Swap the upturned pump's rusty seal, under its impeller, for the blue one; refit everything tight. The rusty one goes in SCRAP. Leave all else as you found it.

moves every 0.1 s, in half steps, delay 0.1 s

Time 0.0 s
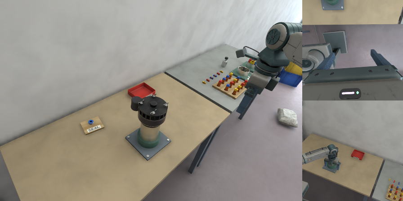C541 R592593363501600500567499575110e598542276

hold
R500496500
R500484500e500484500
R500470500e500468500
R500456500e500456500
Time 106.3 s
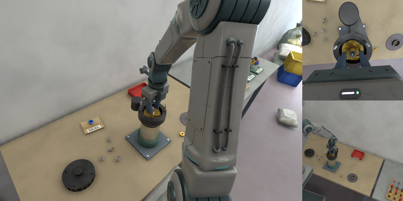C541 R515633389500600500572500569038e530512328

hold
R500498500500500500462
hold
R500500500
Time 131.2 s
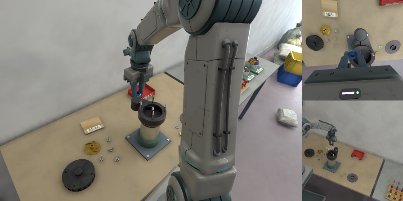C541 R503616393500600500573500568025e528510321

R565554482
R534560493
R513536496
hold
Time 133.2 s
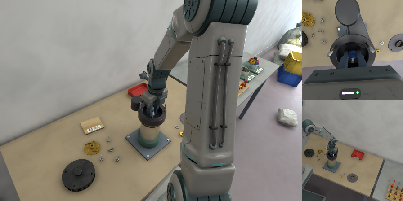C541 R515640389500600500573500568026e529515334

hold
hold
hold
R502510500
R502504500498500500513
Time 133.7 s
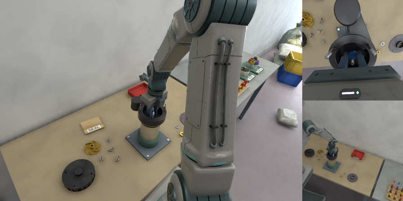C541 R515641389500600500573500569025e529515334

R502502500
R500500500
hold
R500498500
R500490500
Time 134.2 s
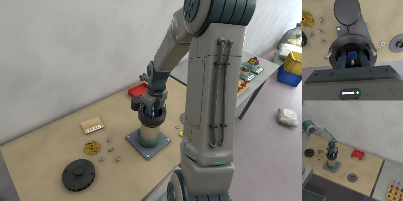C541 R515641389500600500573500569038e529515334

R500478500
R500464500
R500454500
R500442502
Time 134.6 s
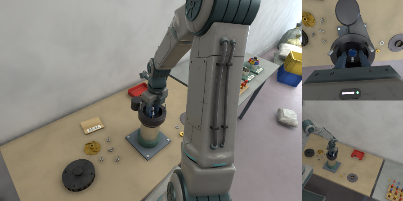C541 R515634389500600500573500569038e530513329

R498432500
R484424497
R465426491500500500495
R434450485
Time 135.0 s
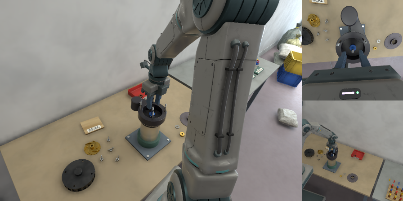C541 R513622389500600500573500569038e530509320

R409478478
R393500474
R389510472
R391520472
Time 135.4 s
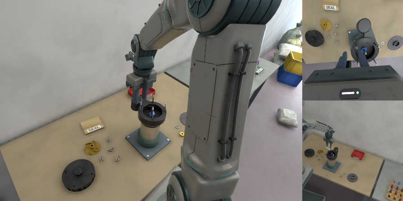C541 R495617385500600500573500569033e524509319

R393528472
R397540475
R403550476
R409560478
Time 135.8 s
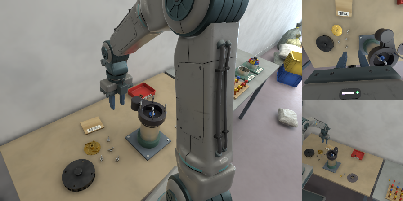C541 R471625379500600500573500569033e515513325

R416570479
R428582481
R438592485
R449600488
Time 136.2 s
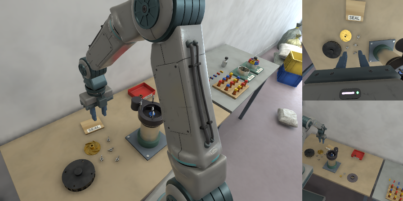C541 R456641375500600500573500569033e503521333

R459604490
R471606492
R479608494
R488602498
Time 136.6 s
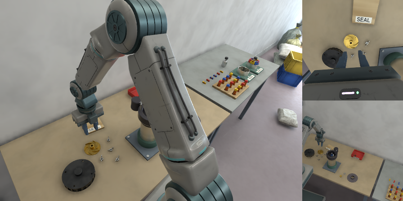C541 R449663373500600499573500569033e490534342

R494588499
R500554500502502500500
hold
R498500500
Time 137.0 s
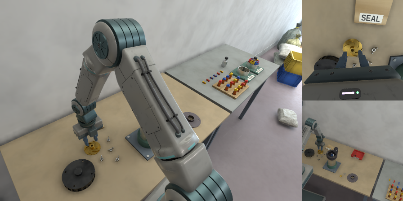C541 R448676373500600500573500568033e484541345

hold
hold
R502516500
R502530500
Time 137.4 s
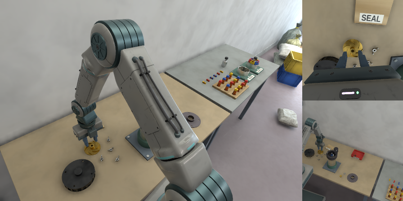C541 R448676373500600500573500568033e484542346

R500536500
R498528500
R500518500
R500510500
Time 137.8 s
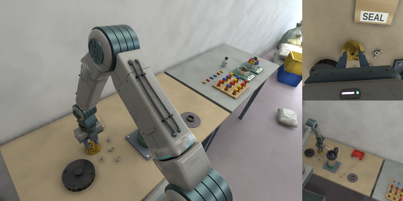C541 R448682373500600500573500568033e482546347

hold
hold
R500500500500500500467
hold
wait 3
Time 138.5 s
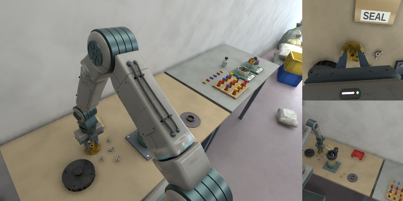C541 R448683373500600500573500568033e481546348

hold
hold
hold
R500498500
R500488500
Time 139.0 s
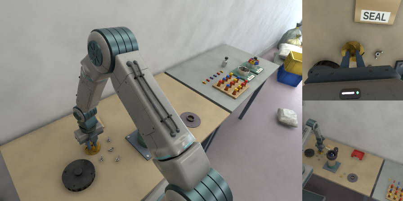C541 R448683373500600500573500568018e481546348

R500472500
R502440500e531460490
R504412501e543442480
R509392504
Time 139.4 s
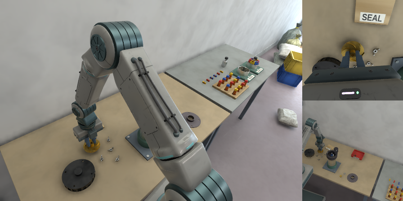C541 R448669373500600500573500568018e487539345

R514384503
R522382504
R529384506
R539388510
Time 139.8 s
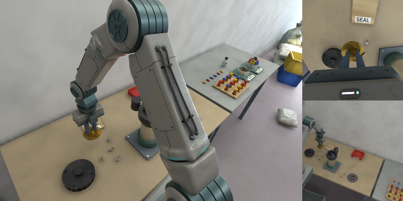C541 R452649374500600500573500568018e499525337

R548392514
R560398516
R570406518498498500500
R582418521
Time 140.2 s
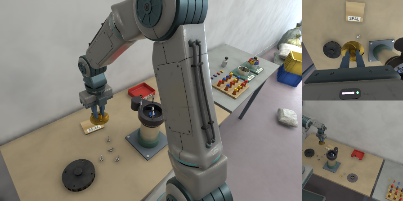C541 R464628377500600500573500568018e512515327

R591428522
R599442526
R605454527
R611466528
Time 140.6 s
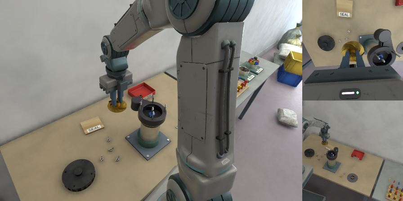C541 R484616382500600500573500569018e522509319

R613476529
R615486527
R611500528
R591526522
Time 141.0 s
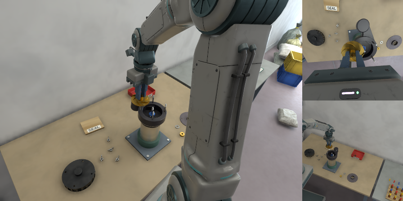C541 R507612387500600499573501569018e529508316

R564548517
R531542508
hold
hold
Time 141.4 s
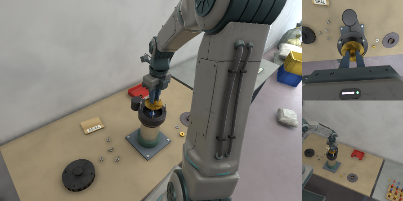C541 R515620390500600499573500569018e530509320

hold
hold
R500516500
R500530500502502500500
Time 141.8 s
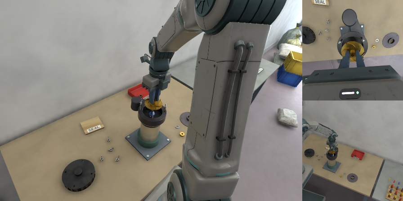C541 R515620389500600500573500569018e530509321

R500532500
R500524500
R500520500
R500522500
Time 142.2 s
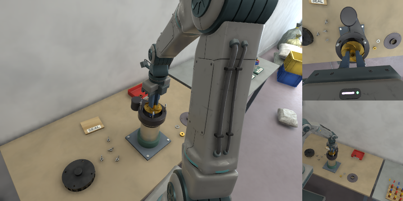C541 R515627390500600500573500568018e530511324

R500518500
R500512500
R500506500
hold
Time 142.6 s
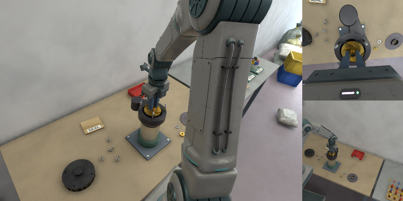C541 R515630389500600500573500568018e529511326

hold
hold
R500512500
R500526500
R500528500
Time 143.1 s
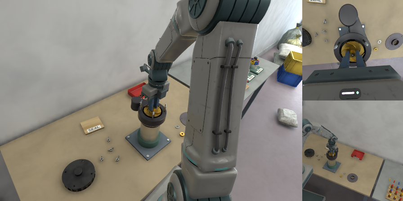C541 R515632389500600500573500568018e529512327

R500520500
hold
hold
R500504502500500500515
